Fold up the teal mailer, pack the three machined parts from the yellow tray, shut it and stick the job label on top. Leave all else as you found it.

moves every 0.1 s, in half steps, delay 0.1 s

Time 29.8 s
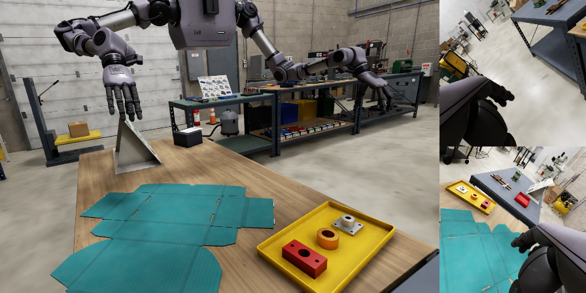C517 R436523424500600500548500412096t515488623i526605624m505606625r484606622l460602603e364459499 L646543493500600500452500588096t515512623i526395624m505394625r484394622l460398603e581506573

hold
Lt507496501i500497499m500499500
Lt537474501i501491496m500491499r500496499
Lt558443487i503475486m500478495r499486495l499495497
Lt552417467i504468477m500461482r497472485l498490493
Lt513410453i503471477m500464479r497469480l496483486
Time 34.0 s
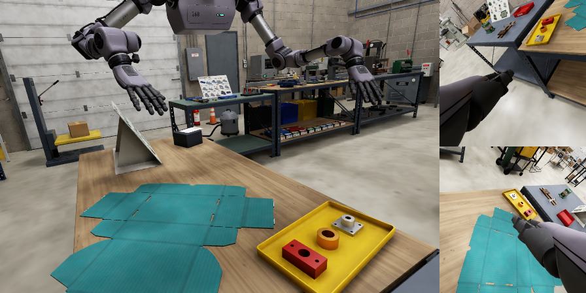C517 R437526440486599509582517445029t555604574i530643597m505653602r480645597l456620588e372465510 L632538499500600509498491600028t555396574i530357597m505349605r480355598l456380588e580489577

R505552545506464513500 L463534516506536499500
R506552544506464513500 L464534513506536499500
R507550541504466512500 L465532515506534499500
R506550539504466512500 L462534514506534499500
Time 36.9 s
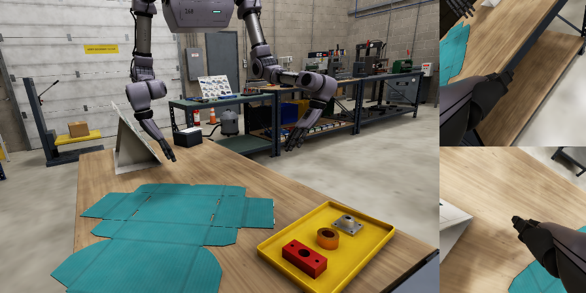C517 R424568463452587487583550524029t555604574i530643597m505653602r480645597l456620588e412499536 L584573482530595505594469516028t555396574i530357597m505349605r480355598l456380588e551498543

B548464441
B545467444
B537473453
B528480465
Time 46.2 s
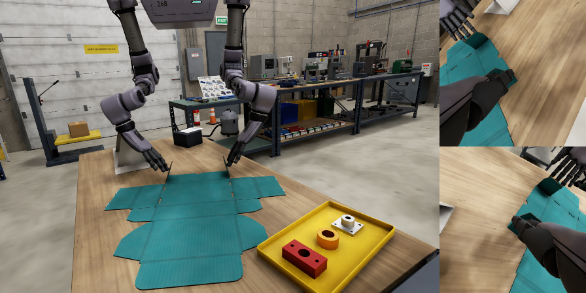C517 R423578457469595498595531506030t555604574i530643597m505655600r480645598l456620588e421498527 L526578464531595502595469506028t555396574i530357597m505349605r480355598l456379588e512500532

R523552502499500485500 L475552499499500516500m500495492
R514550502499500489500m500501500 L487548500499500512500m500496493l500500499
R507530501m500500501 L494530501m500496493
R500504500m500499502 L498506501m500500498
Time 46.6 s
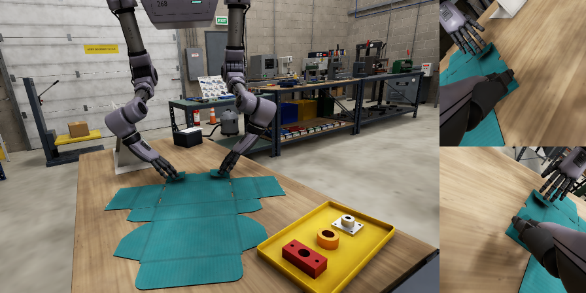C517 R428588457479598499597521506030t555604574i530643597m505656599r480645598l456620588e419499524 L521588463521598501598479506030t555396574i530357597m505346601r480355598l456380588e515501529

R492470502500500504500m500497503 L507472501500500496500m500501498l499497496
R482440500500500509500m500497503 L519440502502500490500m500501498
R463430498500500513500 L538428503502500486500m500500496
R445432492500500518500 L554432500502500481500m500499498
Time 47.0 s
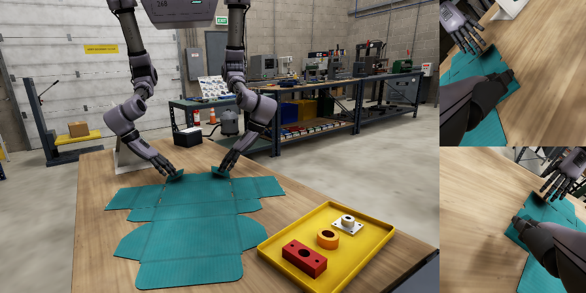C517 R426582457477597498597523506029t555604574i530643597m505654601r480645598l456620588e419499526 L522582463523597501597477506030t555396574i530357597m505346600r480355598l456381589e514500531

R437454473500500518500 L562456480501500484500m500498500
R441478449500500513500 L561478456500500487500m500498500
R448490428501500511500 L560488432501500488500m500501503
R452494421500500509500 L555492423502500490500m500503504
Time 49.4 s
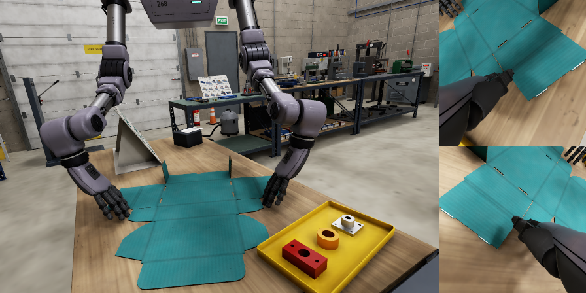C517 R403584401457590497590543506029t555604574i530643597m505652603r480645598l456620588e411496469 L552584410543590502590457505029t555396574i530357597m505347603r480355598l456380588e531491472

R509502504 L490502503
R507498505 L493498504
R504490504m500505495 L495490503m500496496
R506484504m500506494 L495482503m500494494
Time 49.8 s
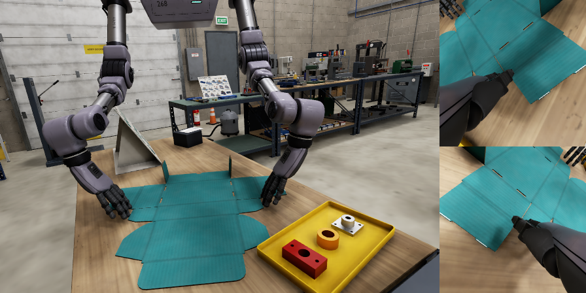C517 R405584402457590497590543506027t555604574i530643597m505648607r480645598l456620588e412496470 L551584410543590502590457505027t555396574i530357597m505351606r480355598l456380588e530492473

R507478501m500506493 L494476501
R507474501m500507493 L491474500
R510472502m500509490 L487474500m500495494
R514474502m500508491 L485474501m500494493
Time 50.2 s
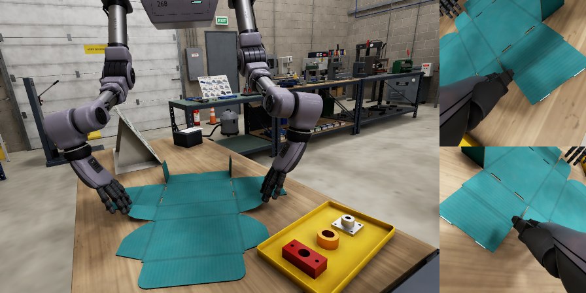C517 R405579402456590497590544506027t555604574i530643597m505649607r480645598l456620588e412497472 L551579410544590502590456505028t555396574i530357597m505350607r480355598l456379588e529493476

R519472502m500507492 L482472500m500493492l500500499
R518472500m500507492 L485472501m500492491
R496472500m500507491 L503472501m500492490
R471478501m500507491 L528478502m500492490l499497496
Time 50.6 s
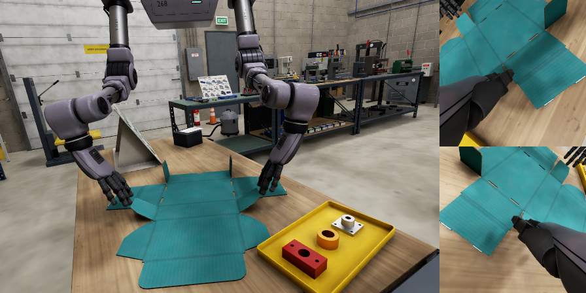C517 R408572402456590497590544506029t555604574i530643597m505653603r480645598l456620588e413498475 L548572410544590502590456505028t555396574i530357597m505349605r480355598l456381589e527495479

R453512499500502500500m500502497 L547512503m500497496
R452552497m500499500 L548550503m500502502
R473560500m500498502 L527560500m500504504
R498548501 L504550500m500503504
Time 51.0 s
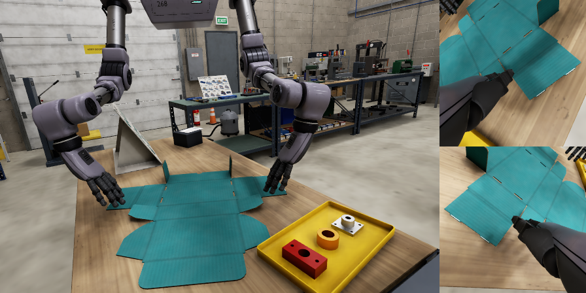C517 R399576402456590498590544505030t555604574i530643597m505655601r480645598l456620588e408497473 L556576411544590503590456505031t555396574i530357597m505343598r480355598l456380588e533493477

R507526501m500499500 L492526502
Rm500499500 L496508500
R500500500m500499500
Rm500504494 L500500500
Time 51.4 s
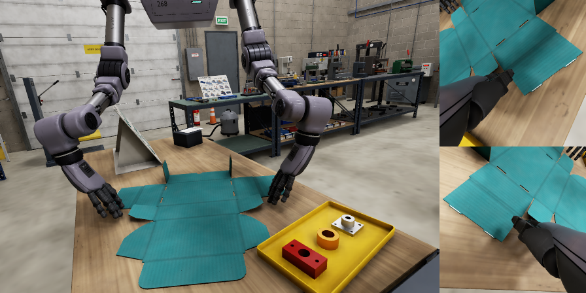C517 R399582402456590498590544505027t555604574i530643597m505649608r480645598l456621588e408496470 L557583411544590503590456505030t555396574i530357597m505346602r480355598l456380588e533491473

R503502501 L498500501
R516506501l500500499 L493506504
R532510502500498500500 L487510505
R537506502l500500499 L479506504
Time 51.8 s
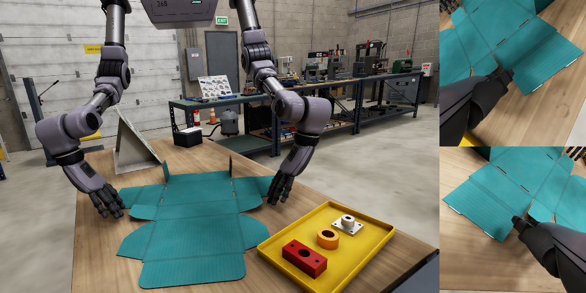C517 R400583402457590498590544505027t555604574i530643597m505650606r480645598l456620588e409496470 L556583411544590503590456505030t555396574i530357597m505346602r480355598l456380588e533491473

R532502502m500503495l499503496 L473500500m500500499
R524494504m500504495 L475492499
R519484502m500504494 L482482500m500500499
R521474503m500504493 L482474500m500498498
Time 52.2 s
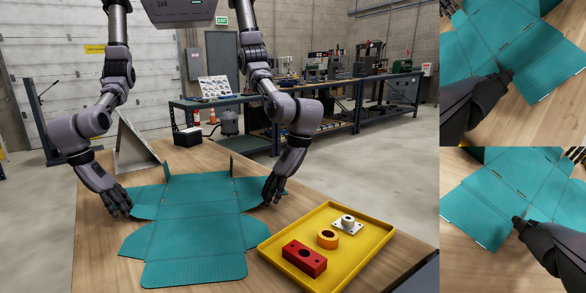C517 R407583402457590497590543506027t555604574i530642598m505650606r480644598l456619589e413497471 L551583411544590503590456505028t555396574i530357597m505349605r480355598l456380588e530492474

R526466503m500504493 L476468501
R529468504i500502498m500504494 L469466500501498502500
R538470501500500496500i500502498m500503493 L459470498500498504500m500497496
R549480500500500491500i500502498m500500498 L452482497500500509500m500496495
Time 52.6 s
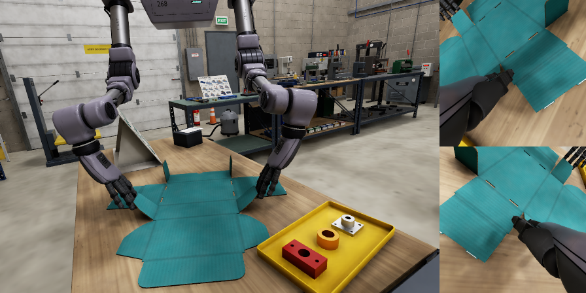C517 R413576403457590497590543506028t555604574i530643597m505652604r480645598l456620588e418498475 L545576411543590503590457506028t555396574i530357597m505349604r480355598l456380588e525495479

R555494502501502488500i500500499m500501497 L443494497499500512500
R555512503502502486500i500499501m500500499 L445512497498500514500m500498498
R551526503502500481500m500502498 L450526498500500518500m500499499
R546538502501498479500m500502498 L456538497500500518500
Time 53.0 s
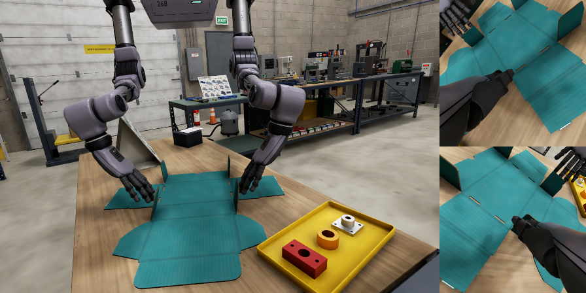C517 R425576404466594498594534505028t555604574i530643597m505651603r480645598l456620588e422498475 L533576410534594502594466506030t555396574i530357597m505346601r480355598l456380588e521495478

R536546500500500482500m500503497 L463548498500500518500m500498499
R522552500500500487500 L475552499499500516500
R516550501501500488500 L486550498499500512500
R507530501m500500501 L493530499m500499499
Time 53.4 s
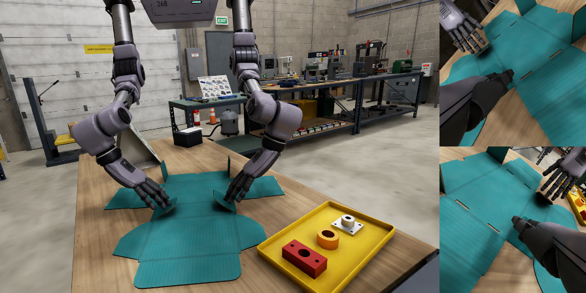C517 R432585404476597499597524506029t555604574i530643597m505653601r480645598l456620588e422496470 L526585410523597502597477506031t555396574i530357597m505344600r480355598l456380588e523492473

R500504500 L500504500
R492472502500500504500 L508470503498500496500
R480442501498500510500m500500501 L519440502500500491500m500501501
R462430501498500514500m500500501 L536430504502500486500
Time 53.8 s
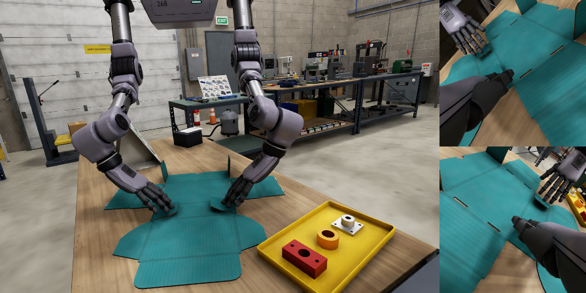C517 R433586404479598499598521506030t555604574i530643597m505654601r480645598l456620588e421496469 L526586409521598501597479506031t555396574i530357597m505343598r480355598l456379588e523492472

R447428502501500515500 L552428505502500486500
R449428519501502497500 L550430524500500504500m500502502l500501500
R458430537501502479500m500501499 L536430540500500522500
R477458534502500481500 L518458536501500520500
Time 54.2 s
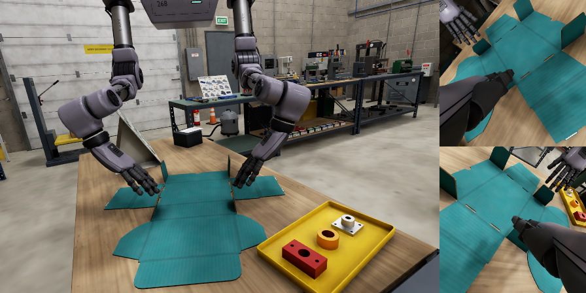C517 R422568406477597498597523505030t555604574i530643597m505654601r480645598l456620588e412500482 L536568413523597501597477506030t555396574i530357597m505346601r480355598l456381589e529498487

Ll499497496
R499496498502500499500 Ll499496495
hold
hold
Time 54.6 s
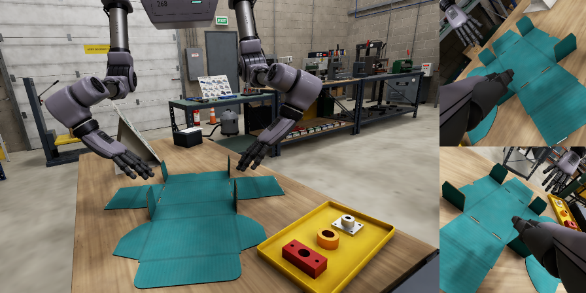C517 R421565409483598499598517506030t555604574i530643597m505655600r480645598l456620588e410500483 L537565416517599501598483506030t555396574i530357597m505346602r480355598l457381590e531498488

hold
hold
L501500502
hold
L501500502
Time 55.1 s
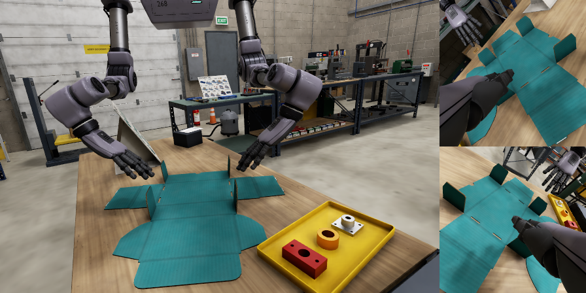C517 R421565409483598499598517506030t555604574i530643597m505655600r480645598l456620588e410500483 L537565416517599501598483506030t555396574i530357597m505346602r480355598l456381589e531498488

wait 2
Rt503496499i499494507m500494507r501489511l501495505
Rt504496499i499496505m500489512l502492508
Rt523488498i499490510m500488512r501488511l502492508
Rt532483496i499488510m500487511r501487509l502490508
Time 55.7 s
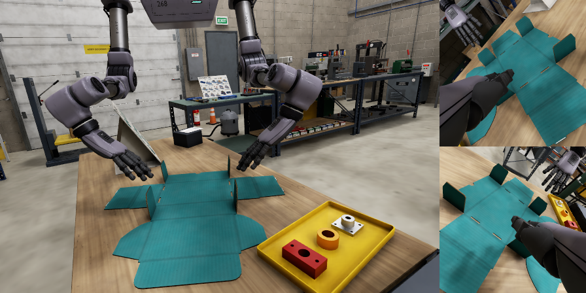C517 R421565409483598499598517506028t557602574i530639602m505650606r481637606l457615594e410500483 L537565416517599501598483506030t555396574i530357597m505346602r480355598l456380589e531498488

Rt531482495i499488510m500487510r501487509l502489507
Rt526479493i499487509m500486509r501486508l502489507
Rt520480493i499487508m500486508r501486507l502489506
Rt517481493i499487507m500485508r501486506l502489505
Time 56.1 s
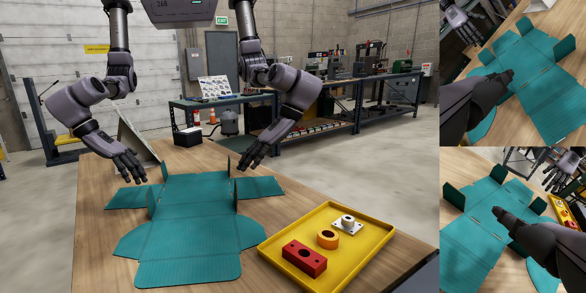C517 R421565409483598499598517506032t591583569i528626613m505634620r482622616l460602603e410500483 L537565416517599501598483506030t555396574i530357597m505346602r480355598l456380589e531498488

Rt514481492i499486506m500485507r501485505l503488505
Rt513480491i499486505m500485506r501486504
Rt512477490i499486504m500488504r501490502l501494502
Rt510476489i499485503m500492502r501492501l500498500
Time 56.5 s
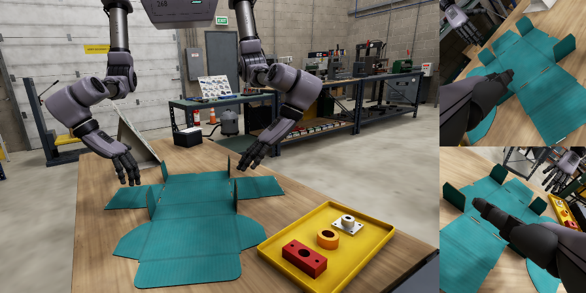C517 R421565409483598499598517506038t610559560i526608622m505615629r484603623l463589609e410500483 L537565416517599501598483506030t555396574i530357597m505346602r480355598l456380588e531498488

Rt508476489i499485503m500494501r500495500 Ll499497497
Rt506476489i499486502m500496500r500495500l500499500 Lt510507504i499505506m500502503
Rt504475488m500496500r500496499 Lt523532520i498514514m500513511r501506506l500499499
Rt502481491m500496499r500496499l500499500 Lt515562538i497529523m500528518r502518515l501506506
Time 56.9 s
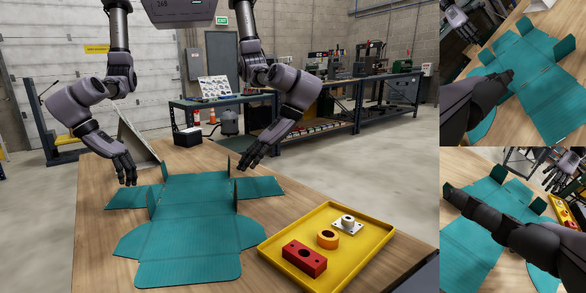C517 R421565409483598499598517506052t622530547i524590625m505606631r485595624l464587609e410500483 L537565416517599501598483506030t557397575i530357598m505347602r480355598l456378586e531498488

Rm500496499r500496499 Lt482586546i497530521m500533518r502523518l502510510
Rm500496499r500495499 Lt446585533i498521513m500528512r502523514l504516514
Rt500498499m500495499r500495499 Lt449560514i499513506m500520506r502523511
Rm500495499 Lt467531501m500513503r501515506
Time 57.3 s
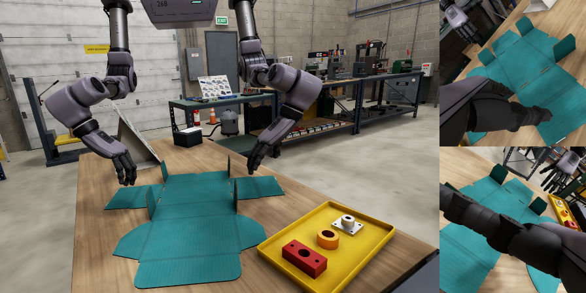C517 R421565409483598499598517506066t623512538i524586626m505600630r485590623l464585609e410500483 L537565416517599501598483506080t554479623i527388622m505380623r482378616l458388595e531498488

Rm500495499r500498499 Lt488514497r501509503l501503502
Rm500495499 Lt491506498l501503502
R504500498m500495499 L497500504498500501500t493497500i499505501m500503500r500503500l501504502
R527502495500500496500m500495498 L480500535487504506500i499509501m500506500r500505500l501505503
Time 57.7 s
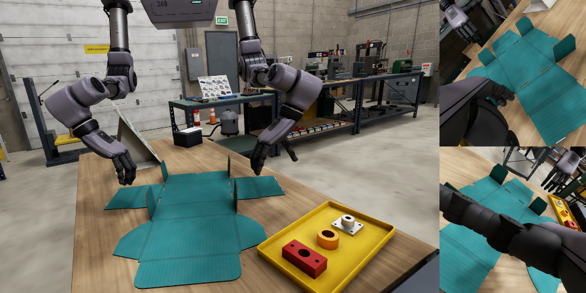C517 R421565409483598499598517506064t623511537i524586626m505594629r486586622l464586609e410500483 L537565416517599501598483506096t520511623i526395624m505393625r484393621l460396602e531498488

R555504490501500488500m500496498 L456500573475508513500t498494501m500505500r501506500
R568506493502500486500m500496498 L447502596470510515500t500494500i499506500m500505500r501506500
R566504489501500488500m500496498 L447502591470508515500t500494500i499505500m500505500r501506500
R561502487499500489500 L451502581471508514500t500495500i499506500m500505500r501506500l500501501
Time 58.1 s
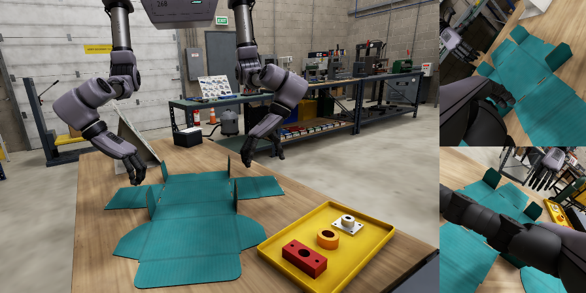C517 R432566407490600500599510506060t623511537i524586626m505588626r486586621l464586609e417499480 L527565430509598482600492503087t515504624i525405625m505399625r484400621l461401605e527502515

R557502489499500489500 L454502577472506516500t500494500i499506500m500505500r501506500
R550502493500500491500 L455500572474504515500t500494500i499505500m500505500r501506500l500502501
R546504493500500491500 L460500567478504513500t500494500i499505500m500505500r501506500l501504502
R539504494500500491500 L464502558479504513500t500494500i499506500m500505500r501506500l501504502
